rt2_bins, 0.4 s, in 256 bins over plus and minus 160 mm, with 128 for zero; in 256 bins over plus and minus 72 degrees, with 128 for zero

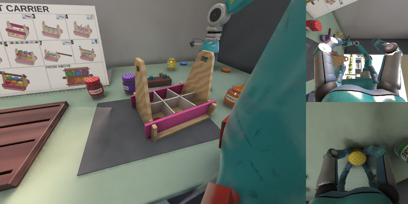R 287 -645 -4, -1 0 -100, -70 -72 1, 40, tips 0 -26 123, 28 0 123, 0 27 123, -26 0 123. L 388 -20 216, 18 -98 -1, 70 12 70, 91, tips 0 52 123, 52 0 123, 0 -52 123, -53 0 123. Base. Head -49 38. Camera 134 -65 183, 52 -60 -61, -75 -66 0

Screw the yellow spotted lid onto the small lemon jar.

0 130 129 134 128 128 129 215 128 150 112 100 128 104 128 101 103 155 128 104 128 128 128 128 128 128 70 128 128 128 128 128 128 128 128 128 128 128 128 128 128 128 128 128
